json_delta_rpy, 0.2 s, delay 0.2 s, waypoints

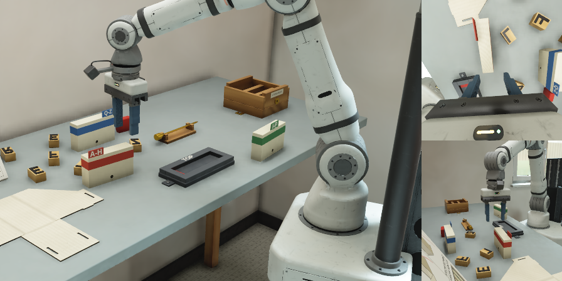R 558 101 119, 0 0 -100, 89 -46 0, 54. Camera -70 1293 643, 30 -87 -38, -94 -34 4

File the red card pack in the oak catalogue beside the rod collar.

{"arm": {"position": {"x": 14.5, "y": 41.6, "z": -2.0}, "rotation": {"roll": -0.1, "pitch": 0.1, "yaw": 0.0}}}
